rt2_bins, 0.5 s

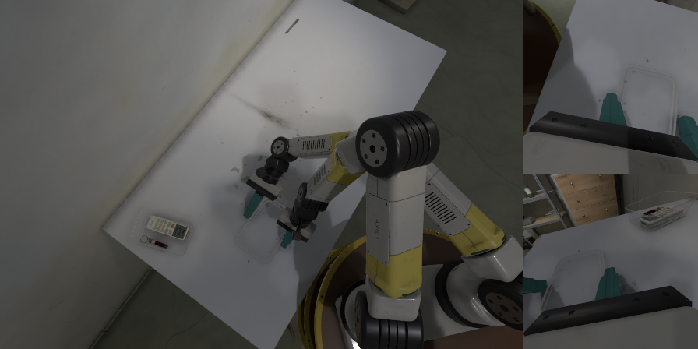R 444 407 19, -59 60 -53, 71 70 1, 0. L 321 302 19, -32 31 -90, 70 71 -1, 0. Camera 213 405 1071, 33 -7 -94, -19 -98 0

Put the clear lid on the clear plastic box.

0 129 129 146 129 128 126 255 128 130 146 128 128 127 254
